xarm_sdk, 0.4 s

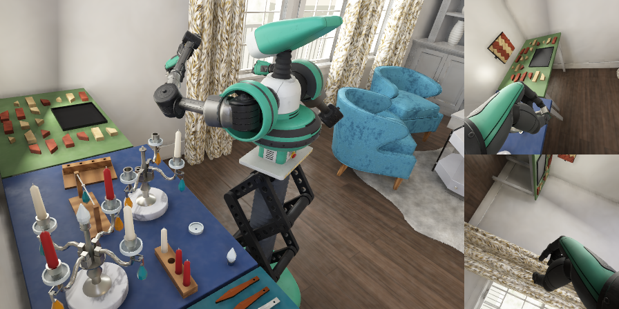R 400 -541 346, 54 -77 -33, 82 57 1, 15, tips 15 26 124, 15 68 126, 6 44 74, -10 40 66, -21 39 59. L 538 -34 379, -4 -22 -98, -94 -32 10, 3, tips 16 -33 124, 16 -58 126, 7 -45 62, -10 -43 56, -22 -42 51. Base. Camera -453 1042 891, 44 -73 -52, -82 -57 9
right.set_servo_cartesian([399.8, -541.3, 345.7, 178.7, 70.8, 123.8])
right.set_gripper_position(134)
right.move_thumb(15.2, 25.6, 124.2)
right.move_index(15.5, 67.9, 125.8)
right.move_middle(6.3, 43.6, 73.9)
right.move_ring(-9.8, 40.2, 65.9)
right.move_little(-21.0, 39.4, 59.4)
left.set_servo_cartesian([538.0, -33.9, 379.4, 173.9, -11.1, -70.1])
left.set_gripper_position(26)
left.move_thumb(15.6, -33.3, 123.8)
left.move_index(16.4, -57.8, 125.9)
left.move_middle(6.6, -44.8, 62.4)
left.move_ring(-10.3, -42.8, 56.0)
left.move_little(-22.0, -41.6, 50.8)
base.move(0.0, 0.0, 0.0)

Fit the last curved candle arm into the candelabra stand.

right.set_servo_cartesian([399.4, -540.7, 346.5, 178.7, 70.9, 123.8])
right.move_thumb(15.3, 25.7, 124.2)
right.move_index(15.4, 67.6, 125.7)
right.move_middle(6.1, 44.0, 73.3)
right.move_ring(-9.9, 40.3, 65.3)
right.move_little(-20.7, 39.4, 59.3)
left.set_servo_cartesian([536.4, 72.8, 418.6, 162.1, -3.4, -83.0])
left.set_gripper_position(0)
left.move_thumb(18.7, -61.2, 111.9)
left.move_index(21.6, -28.8, 111.7)
left.move_ring(-10.6, -42.3, 56.0)
left.move_little(-21.6, -41.6, 50.7)
base.move(-0.1, 0.1, 0.0)
